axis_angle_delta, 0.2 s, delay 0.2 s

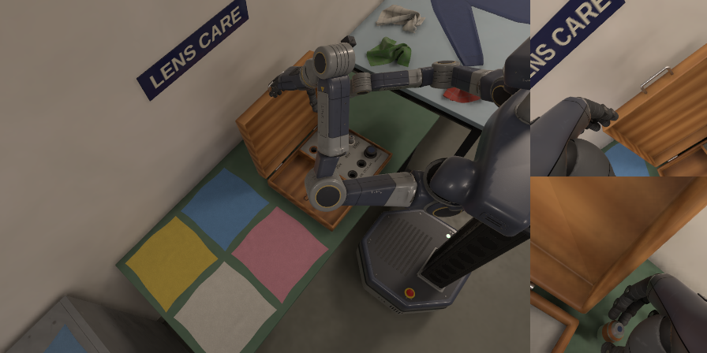R 626 -94 32, 0 0 -100, 100 0 0, 26, tips 15 26 125, 23 67 125, 6 67 125, -10 40 66, -21 39 60. L 519 244 486, 0 0 -100, -100 0 0, 96, tips 15 12 123, 21 -106 124, 4 -106 125, -13 -107 122, -28 -104 102. Base. Camera 104 732 1224, 39 -29 -87, -75 -66 -11

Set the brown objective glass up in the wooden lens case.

right gripper: 0.4; thumb: 0.0 0.2 -0.1; index: 0.0 -0.9 0.0; middle: 0.0 -0.8 0.0; ring: -0.1 0.0 0.0; little: 0.0 0.0 0.0
left position: 0.0 0.0 0.0; rotation: 0.39 -0.92 -0.03 0.1
base: 0.0 0.0 0.0
